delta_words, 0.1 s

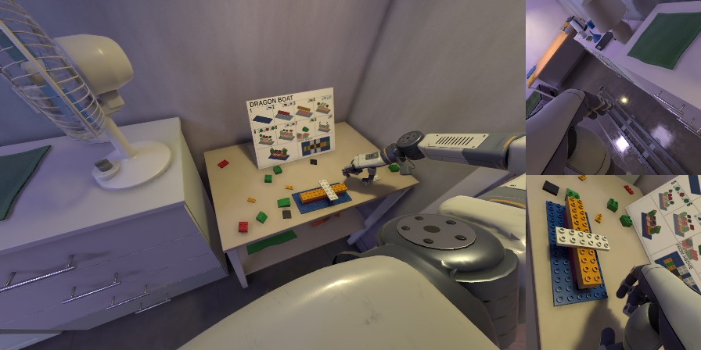R 375 545 464, 0 100 -1, -92 0 39, 27, tips 17 18 106, 16 76 108, 6 43 74, -10 40 66, -21 39 59. L -344 78 41, -1 100 -6, 100 2 4, 96, tips 15 12 123, 21 -106 124, 4 -106 125, -13 -107 122, -28 -104 102. Base. Head -29 48. Camera 600, 0 74 67, 100 0 0

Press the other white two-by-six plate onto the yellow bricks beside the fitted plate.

R right 26 down 4 away 11 cw 10t500500500i500500500m500500500r500500500l500500500 L right 0 E500500
